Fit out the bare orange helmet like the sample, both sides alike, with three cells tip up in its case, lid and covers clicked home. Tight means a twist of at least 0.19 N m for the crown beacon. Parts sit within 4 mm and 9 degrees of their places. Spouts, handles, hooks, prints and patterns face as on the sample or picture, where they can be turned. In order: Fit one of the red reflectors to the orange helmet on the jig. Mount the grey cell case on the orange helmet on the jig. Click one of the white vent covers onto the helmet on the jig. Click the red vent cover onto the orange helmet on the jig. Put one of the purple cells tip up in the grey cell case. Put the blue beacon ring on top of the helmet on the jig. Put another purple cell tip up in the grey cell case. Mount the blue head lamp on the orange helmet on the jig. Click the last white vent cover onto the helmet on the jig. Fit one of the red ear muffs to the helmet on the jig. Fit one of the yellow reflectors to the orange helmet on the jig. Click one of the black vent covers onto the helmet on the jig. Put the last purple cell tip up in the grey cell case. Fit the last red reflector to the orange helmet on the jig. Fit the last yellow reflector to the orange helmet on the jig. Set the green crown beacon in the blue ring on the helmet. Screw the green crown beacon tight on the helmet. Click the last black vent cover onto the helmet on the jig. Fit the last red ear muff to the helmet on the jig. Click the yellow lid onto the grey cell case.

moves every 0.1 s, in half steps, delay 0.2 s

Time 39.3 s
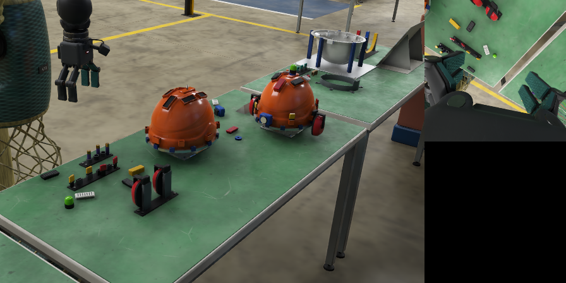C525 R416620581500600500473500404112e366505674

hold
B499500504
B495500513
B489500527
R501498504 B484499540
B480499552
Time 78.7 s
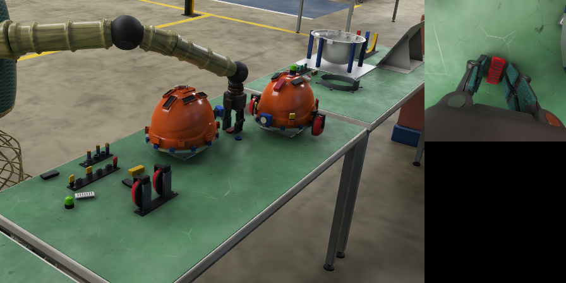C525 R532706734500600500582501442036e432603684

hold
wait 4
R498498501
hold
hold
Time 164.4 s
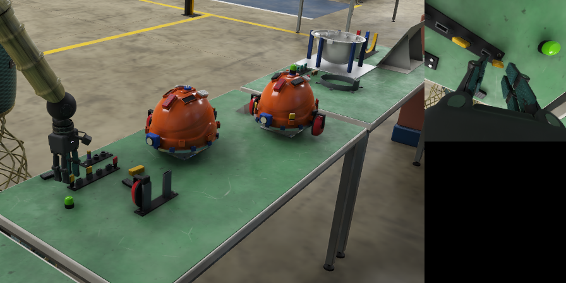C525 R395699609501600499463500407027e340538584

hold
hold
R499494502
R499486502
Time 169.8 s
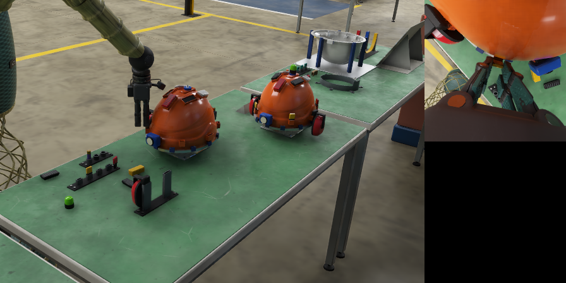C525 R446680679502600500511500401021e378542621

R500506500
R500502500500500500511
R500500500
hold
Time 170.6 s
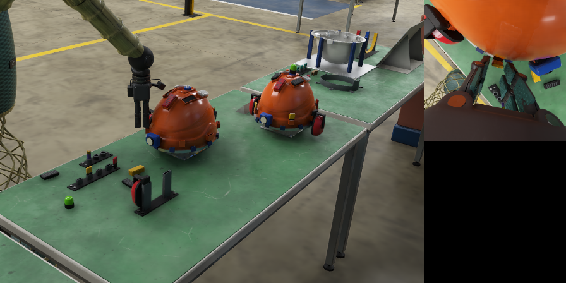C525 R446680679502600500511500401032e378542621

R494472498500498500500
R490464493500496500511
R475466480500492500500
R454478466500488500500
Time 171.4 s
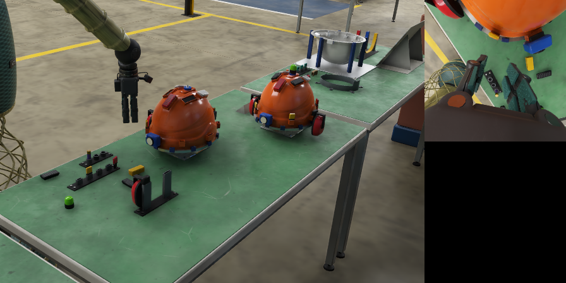C525 R431674667502600500525500403043e364536607

R399540425498470501500e442510429
R400540423498472501500e441512431
R403540424499472502500e440514433
R403542426499472502500e436516433
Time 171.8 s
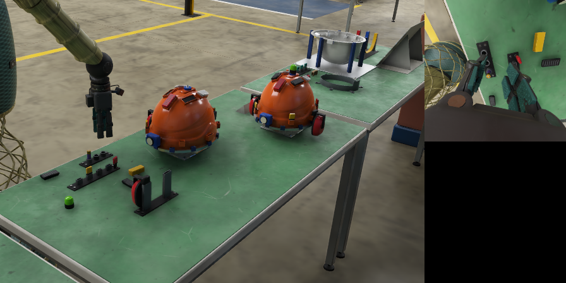C525 R410683651502600500546499411043e351538592

R401542425499472502500e433518437
R405542426498472501500e433518443
R413538433498474501500e439516453
R425534443498478501500e449514462
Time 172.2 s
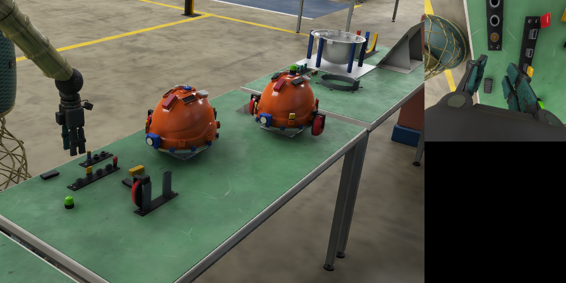C525 R389692634501600500564500423043e336543577

R448524458498486501500
R468514474498492501500
R487506488
R497502497
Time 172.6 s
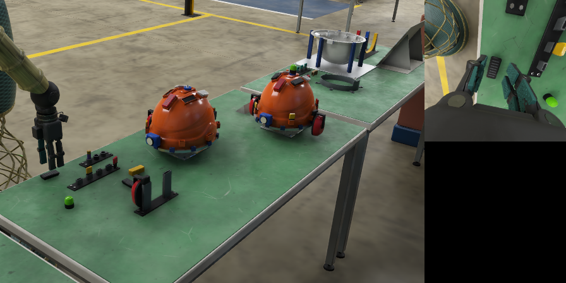C525 R377698625501600500573499431043e327545571

hold
hold
R500506500
R500514500
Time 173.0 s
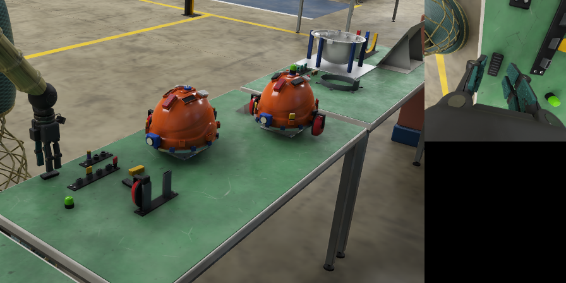C525 R377698624500600499573499431043e327545571

R500522500
R501528502
R499528502e519524491
R499522502e511522491
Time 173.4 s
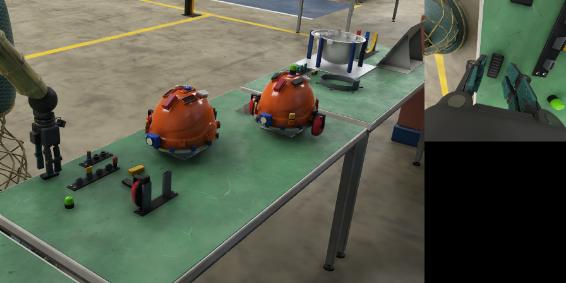C525 R377703624500600499573499431043e331548571

R500514500
R500506500
hold
hold
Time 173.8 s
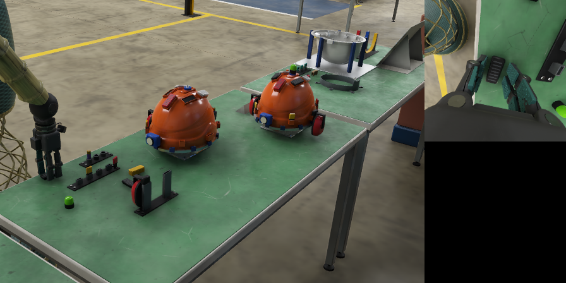C525 R377706624500600499573499431043e333551570

R499500502500500500460
R499500502500500500460
R500500500500500500460
hold
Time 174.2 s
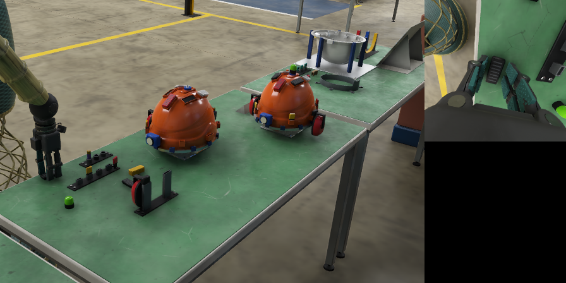C525 R377707624500600499573499431026e333551570

hold
hold
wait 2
R499492502
R501484502
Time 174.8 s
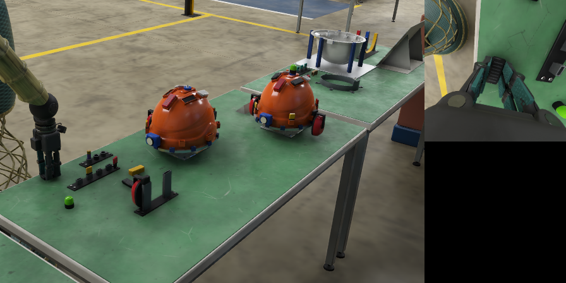C525 R377707624500600499573499431025e333551570

R510472509500498500500
R524462519499496498500e496476513
R542452535497496495500e505474520
R559444546498494491500e514470531
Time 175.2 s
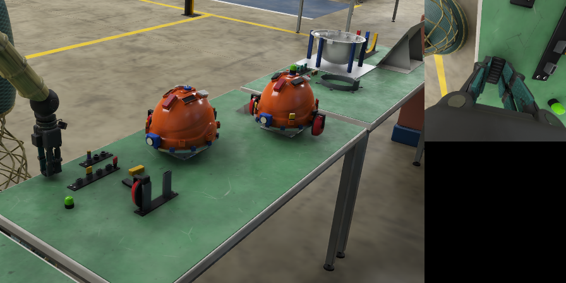C525 R379701626501600499573499432025e332547572

R573440557499492489500e526466541
R583438564499492489500e533468545
R587440567497492489500e536470548
R589442567498492487500
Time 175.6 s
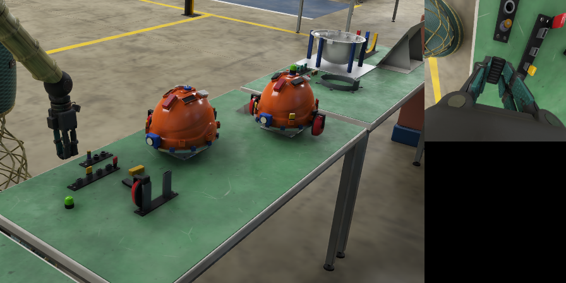C525 R394688637508600497577492436025e338540580

R589440567498492487500
R587440567498492487500e531474551
R585440566498492487500e530480546
R587440565498492487500
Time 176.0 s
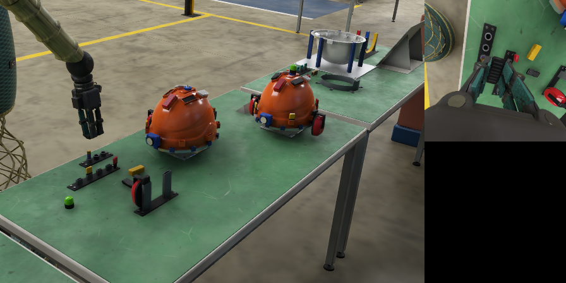C525 R413676652517599495579484441025e346533593

R587442565498492487500
R587442567498492487500e530482555
R587440567498492487500e531486553
R589440566495490488500e532488555
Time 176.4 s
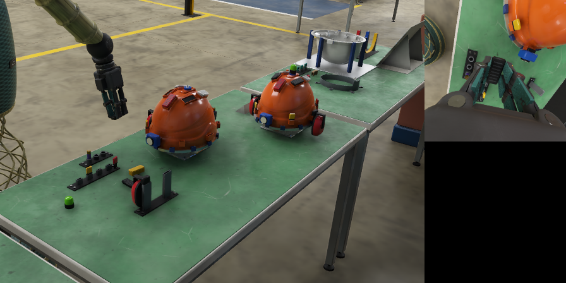C525 R432663667526597494581476446025e353529605

R589442566495492488500e533490558
R587448567496492486500e533492559
R582456561496492486500e533494558
R576468553497492489500
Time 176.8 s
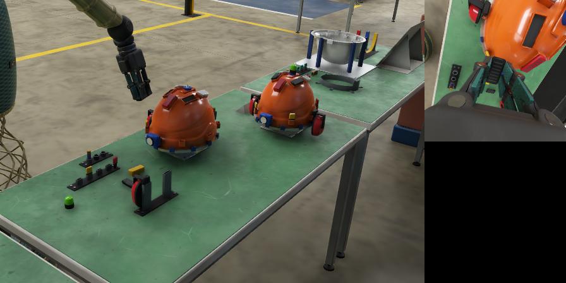C525 R451650681534594493582467452025e360527617

R563486541498494491500
R547500526498498493500
R526510512
R512510503
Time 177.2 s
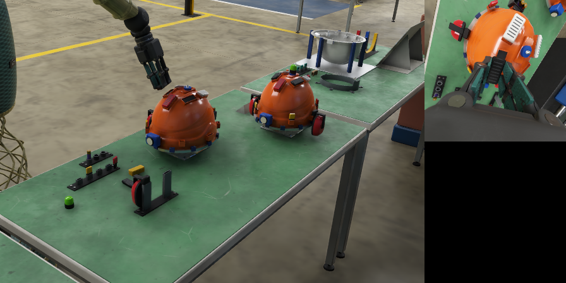C525 R464646691540591492581461457025e367527628

hold
R501502498
R500500500500498500500
hold
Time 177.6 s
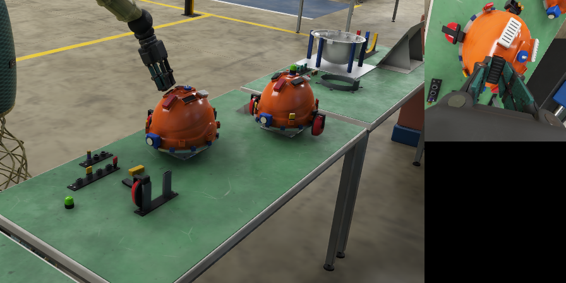C525 R466648691541591492581460456025e368528629

R498500499500500500500
R498502499
R502506501
R504510499
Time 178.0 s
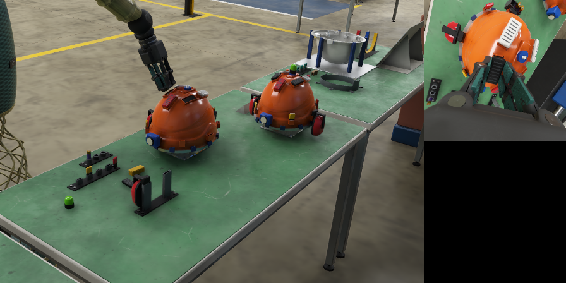C525 R466648691541591493581460457025e368528629

R504512499e509510498
R504512499
R504512499
R506510500
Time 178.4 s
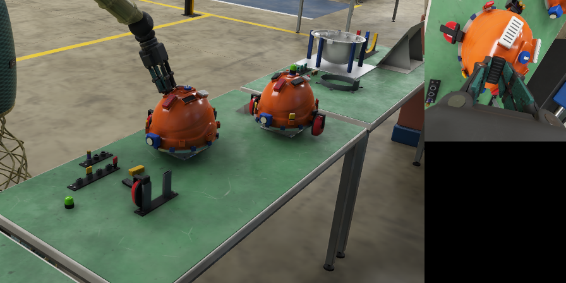C525 R467651691540591492581460457025e370530629

R504506501
hold
hold
hold
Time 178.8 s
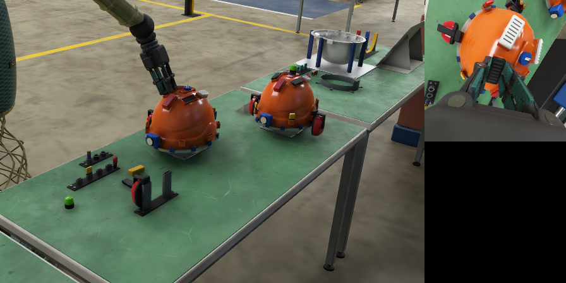C525 R467652691541591492581460457025e371530629

R504508499
R506514500
R509522498
R511528497
R511528497
R511528497
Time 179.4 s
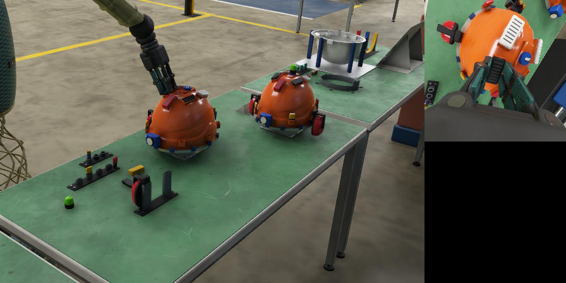C525 R468652691541591492581460457025e371530630

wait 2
R506518500499500502500
R502506501
R500500500
R498496501e502502494
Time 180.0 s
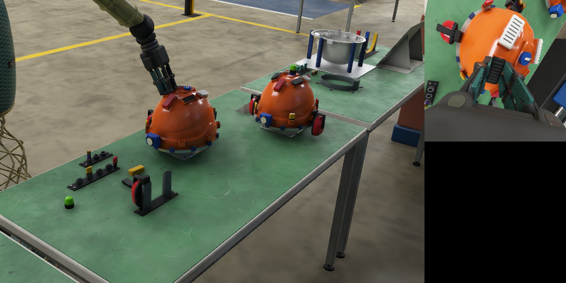C525 R468652691541591492581460457025e371530630

hold
R499496502499500502500
hold
hold
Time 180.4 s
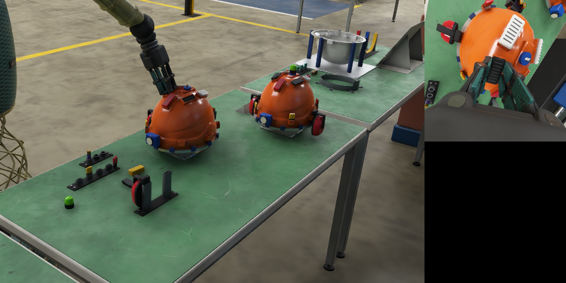C525 R467652691540591492581460457025e371530629

R498496499
R496494499
R496490501
R495490503
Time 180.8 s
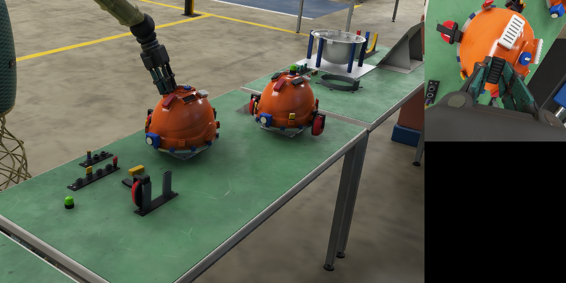C525 R467651691540591492581461457025e371530629

hold
hold
hold
hold
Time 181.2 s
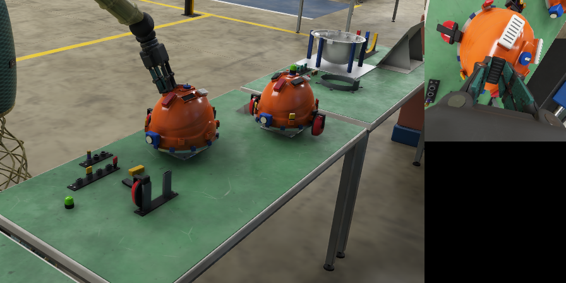C525 R467650691540591492581460457025e370529630

hold
R498500499
R500504500
R502506499
R502506501
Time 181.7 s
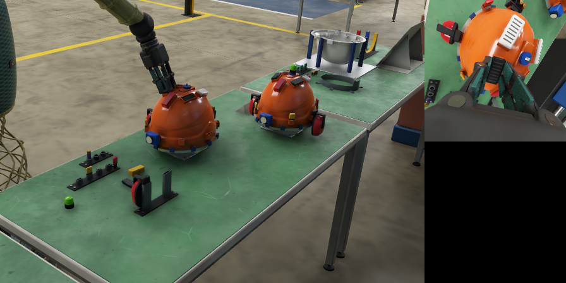C525 R467651691540591492581460457025e371530630

R500504500
hold
hold
R500500500
